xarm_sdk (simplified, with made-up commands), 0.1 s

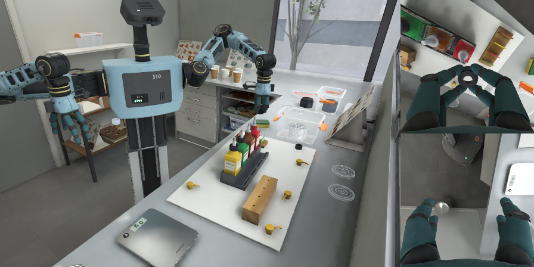R 279 -300 303, 0 0 -100, 83 56 0, 112, tips 19 -66 131, 19 66 131, -19 66 131, -19 -66 131. L 235 490 251, 0 2 -100, -88 47 0, 9, tips 21 12 129, 19 -13 129, -19 -7 128, -19 10 128. Base. Camera 1114 -191 667, -82 35 -45, 39 92 0
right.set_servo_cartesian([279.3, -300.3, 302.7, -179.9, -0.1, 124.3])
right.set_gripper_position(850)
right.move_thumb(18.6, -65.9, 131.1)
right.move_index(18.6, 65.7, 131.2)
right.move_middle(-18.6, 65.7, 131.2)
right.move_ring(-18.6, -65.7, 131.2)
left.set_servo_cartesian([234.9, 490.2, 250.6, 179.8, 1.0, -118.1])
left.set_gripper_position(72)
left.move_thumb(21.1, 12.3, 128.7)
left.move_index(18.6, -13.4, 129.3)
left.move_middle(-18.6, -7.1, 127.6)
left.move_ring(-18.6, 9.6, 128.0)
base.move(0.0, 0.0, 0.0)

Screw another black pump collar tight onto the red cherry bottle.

right.set_servo_cartesian([279.4, -300.9, 302.8, -179.9, -0.1, 124.3])
left.set_servo_cartesian([234.7, 463.5, 248.7, 180.1, 0.0, -115.9])
left.set_gripper_position(0)
left.move_thumb(17.3, -10.9, 114.7)
left.move_index(20.6, 24.6, 101.3)
left.move_middle(-15.6, 20.9, 107.6)
left.move_ring(-16.1, -21.4, 106.0)
base.move(0.1, -0.1, 0.0)
